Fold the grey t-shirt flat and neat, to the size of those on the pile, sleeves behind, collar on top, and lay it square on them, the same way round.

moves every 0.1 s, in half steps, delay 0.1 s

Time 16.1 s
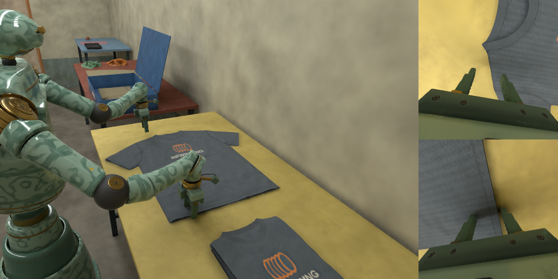C526 R488683460496600508545509411055e440619404 L419669611508600504539501408055e384623543

L509504538518520494500e463542529
L509510530518526496500e455544529
L512518518516530496500e449544531
L522522497504528494500e451534535
L533518475484520490500e465516541
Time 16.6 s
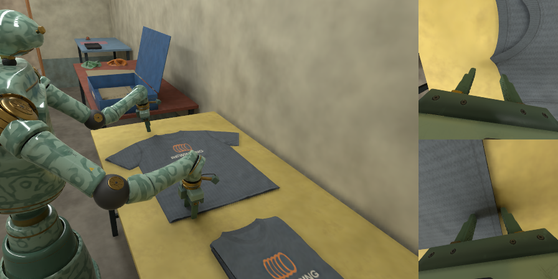C526 R488683460496600508545509411055e440619404 L423673617514598515516512402055e372634552

L535508463470512489500e477500545
L527502457464508491500e481494546
L519496454464508493500e483490546
L527476463476504497500e487482544
L545450477500500500500e499472538
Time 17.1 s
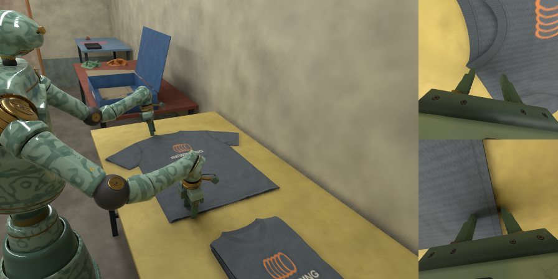C526 R488683461496600508545508411055e440619404 L431673606520597487508485401055e367632564

L556438481518496502500e507470528
L557442477524494505500e511470524
L547456475522494505500e509474522
L537468475522494505500e505476520
L527480473522494505500e504476518
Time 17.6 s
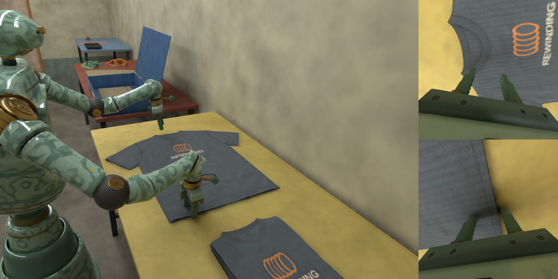C526 R488683460496600508545509411055e440619404 L444660600516598508513506401055e369624571

L517490476518494504500e497476522
L498496492508490500500e481478540
L474502509496486496500e456478561
L454512515486486496500e440478568
L440518510480484499500e436476562
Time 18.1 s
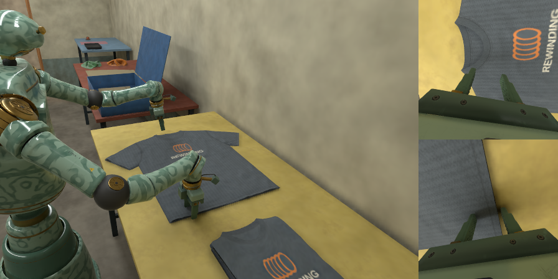C526 R488683461496600508545509411055e440619404 L441660599514598514524510403055e362618583

L436520504478484503500e441476554
L434522500480484505500e445476547
L436522498482482508500e449478537
L440518496482484510500e457480529
L448516495484486508500e465484523
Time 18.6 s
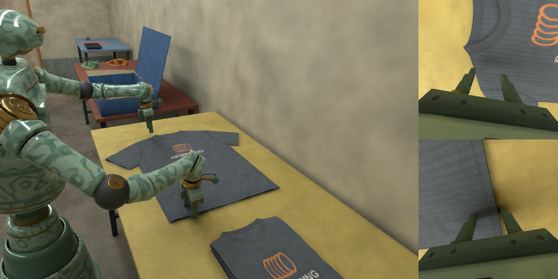C526 R488683460496600508545509411055e440619404 L424667599507600499539496408055e347612595

L458512497488488506500e472488517
L472506497492492506500e482492510
L484502498e492496504
Le496498502
L498500498498500500500
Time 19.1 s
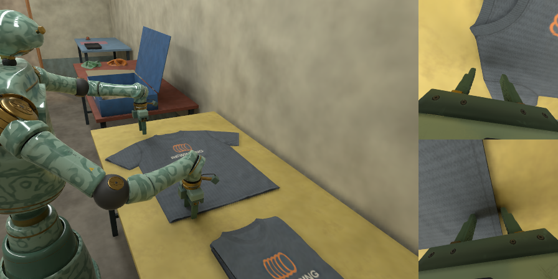C526 R488683460496600508545509411055e440619404 L417669599504600493545492411055e342610598

hold
L500498500
hold
hold
L500498500
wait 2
L500504498
L500512498
